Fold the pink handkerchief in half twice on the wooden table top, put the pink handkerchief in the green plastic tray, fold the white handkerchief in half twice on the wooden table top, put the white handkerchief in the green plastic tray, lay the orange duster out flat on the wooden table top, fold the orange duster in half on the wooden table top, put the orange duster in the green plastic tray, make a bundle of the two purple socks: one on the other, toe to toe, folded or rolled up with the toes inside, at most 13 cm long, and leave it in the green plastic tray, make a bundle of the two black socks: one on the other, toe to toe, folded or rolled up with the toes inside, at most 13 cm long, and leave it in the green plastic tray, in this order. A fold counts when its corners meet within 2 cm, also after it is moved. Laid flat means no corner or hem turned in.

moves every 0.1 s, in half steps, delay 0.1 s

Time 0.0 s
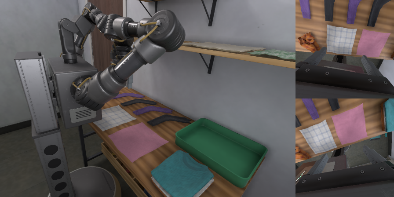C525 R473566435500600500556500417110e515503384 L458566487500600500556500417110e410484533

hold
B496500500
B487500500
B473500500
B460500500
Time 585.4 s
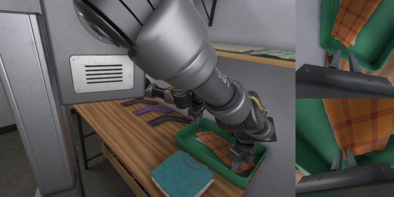C525 R609645379504600499592497538017e562548340 L577615434530591527431540440027e493574445

R504504502500500500497
R502504500
R502504500500500500497e496500504
R504504500e496500506
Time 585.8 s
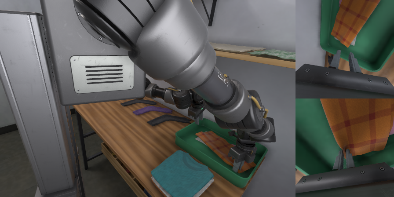C525 R610645379504600499592497538005e562547341 L577615434530591527431540440027e493574445

R504504502e496502506
hold
hold
hold
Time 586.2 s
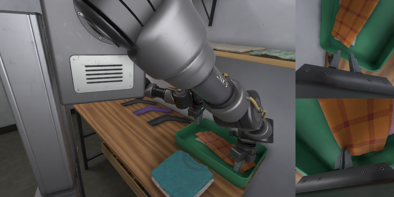C525 R611645380504600499592497538004e562547341 L577615434530591527431540440027e493574445

R500504498500500500495
hold
hold
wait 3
R500498500500502498500
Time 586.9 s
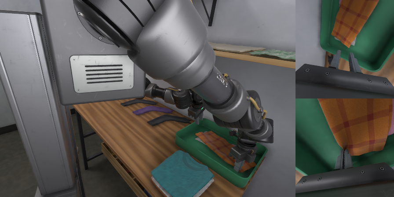C525 R611645380504600499592497539002e562547341 L577615434530591527431540440027e493574445

R502490500500502496500
R502484500502500494500
R502478502502500494500
R502478502502500494500
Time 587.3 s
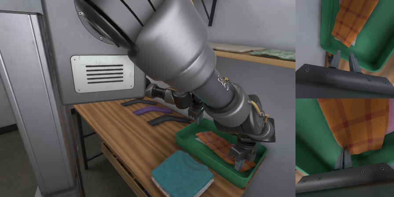C525 R611643380506600499592494538002e561550337 L577615434530592527431540440027e493574445

R504472506503500492500
R506472506503500490500
R508470506503500490500
R510468507505498490500
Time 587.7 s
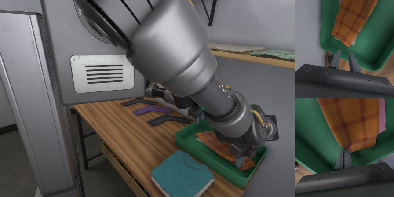C525 R612638381512599501592489538002e560554331 L577615434530591527431540440027e493574445

R509466511505496488500
R513462513507496486500
R517462515507496486500
R517464517507496486500
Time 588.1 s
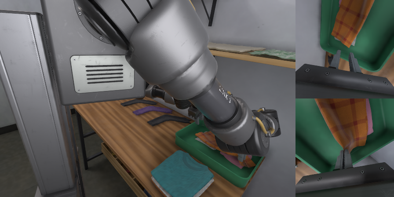C525 R615630383521598506590479539002e560556326 L577615434530591527431540440027e493574445

R519464519505494486500
R521464517505494486500
R523464519507496488500
R519468519507496490500
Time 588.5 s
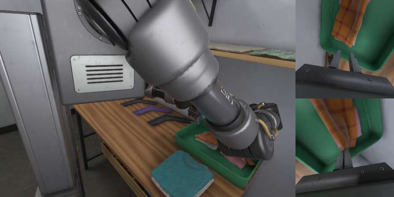C525 R618623386528595510586470541002e560556324 L577615434530591527431540440027e493574445

R519472519505494490500
R519474519505494490500
R519474517505496492500
R517478515502498494500
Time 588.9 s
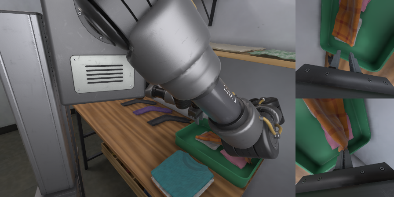C525 R622617390534593514583463543002e562555324 L577615434530591527431540440027e493574445

R517482515502498494500
R513486515502496494500
R513486513504496494500
R511486511502498494500
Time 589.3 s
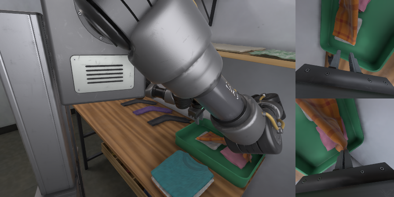C525 R625614393538591517580459544002e563553325 L577615434530591527431540440027e493574445

R511488509502498496500
hold
R502498504
R500500502
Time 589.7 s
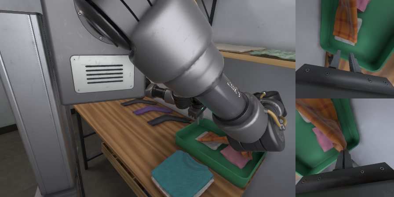C525 R627611395540590519578456544002e564551325 L577615434530591527431540440027e493574445

hold
hold
hold
hold
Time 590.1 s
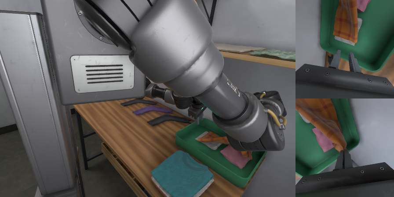C525 R627611396540590519578456544002e564551325 L577615434530591527431540440027e493574445

hold
hold
hold
hold
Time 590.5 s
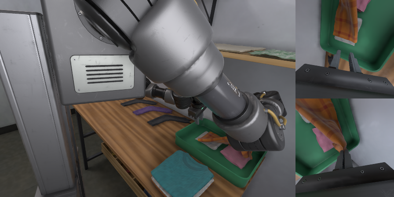C525 R627611396540590519578456544002e564551325 L577615434530591527431540440027e493574445

hold
hold
R494500498
R486502495500502498500
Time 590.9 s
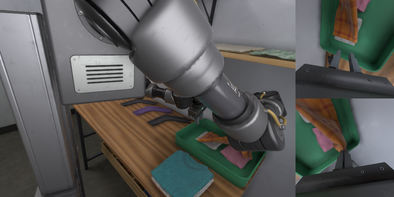C525 R627611396540590519578456544002e564551325 L577615434530591527431540440027e493574445

R481502491
R479504489500502500500
R479504489500504500500
R475508488
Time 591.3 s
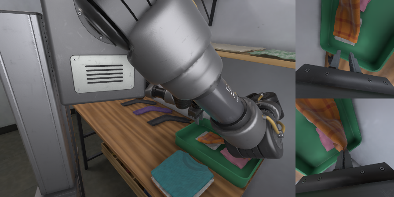C525 R624612394540590518579456543002e563554323 L577615434530591527431540440027e493574445

R471510488500504500500
R469512486500504502500
R467514484498504502500
R469516484498504502500
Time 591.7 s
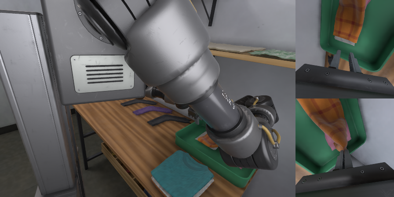C525 R618614391540590517580456541002e559558320 L577615434530591527431540440027e493574445

R473516484498504502500
R475518486500504504500
R479516489500504502500
R481516491
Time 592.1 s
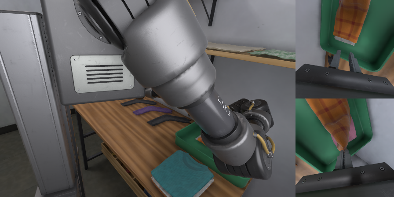C525 R612618388539591515582458539002e556562317 L577615434530591527431540440027e493574445

R487512491500502502500
R488510493500502502500
R492506495
hold
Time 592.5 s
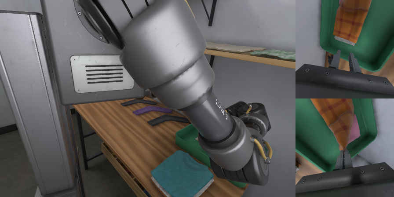C525 R609620386538591514583459538002e554564315 L577615434530591527431540440027e493574445

hold
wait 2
R502498502496500496500
R502498502494500494500
R502496502491500491500
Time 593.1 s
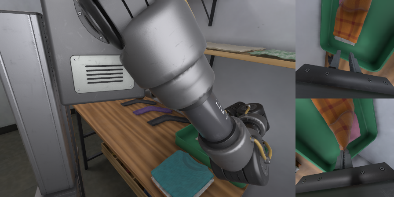C525 R610620386540591513582458538002e554564315 L577615434530591527431540440027e493574445

R502496502489502489500
R504494504487502485500
R506494504485502483500
R506494502483500483500
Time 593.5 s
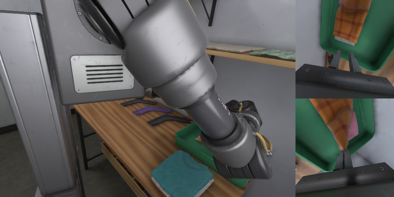C525 R610619387547588505579455541002e555563316 L577615434530591527431540440027e493574445

R506494504483500483500
R506494504487500485500
R504494504489502487500
R502496502491502489500
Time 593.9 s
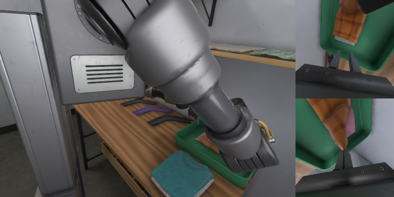C525 R611618388557582496574451546002e558559319 L577615434530591527431540440027e493574445

R502496502491500491500
R502498500494500496500
hold
hold
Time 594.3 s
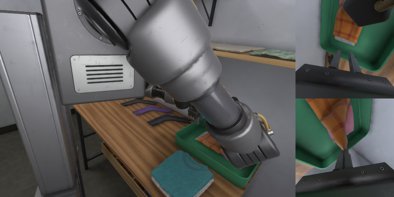C525 R612618388561579491572450548002e560558322 L577615434530591527431540440027e493574445

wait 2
R504494502500500498500 L494500500498500500497
R508488506498500498500 L490500501498500498494
R511480511496500496500 L484500503496502498500
R513476513496500496500 L480500505494502498495
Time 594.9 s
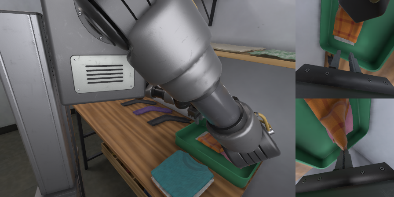C525 R613617388561579491572450548002e560557322 L576615434531592526432540439020e492574445

R517472515496500494500 L476500504492504497500
R519472513496500494500 L474500504492504497497
R519472513496500494500 L476500502494504498500
R515474513496500494500 L478500505494502498500
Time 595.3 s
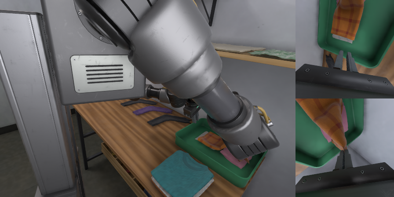C525 R616612391564576489570448549002e562554326 L572615434533592521431538439012e486577446

R511478511 L482500503494502498500
R509484509498500496500 L486500503
R506490502 L492500501
R502498500 L498500500500500500503
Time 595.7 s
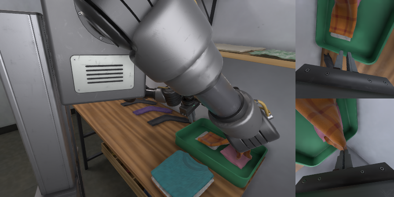C525 R618607394566574487569447550002e563552329 L568615435534592517430537439012e480579446

L500500500
L500500500500500500497
R500498500
hold
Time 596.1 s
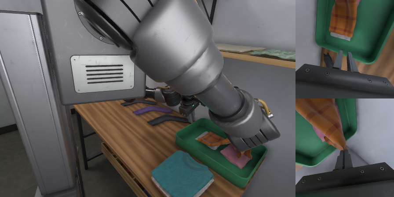C525 R619607394566574487568447550002e563552329 L568615435534592517430537439015e480579446

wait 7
R500500500
hold
hold
hold
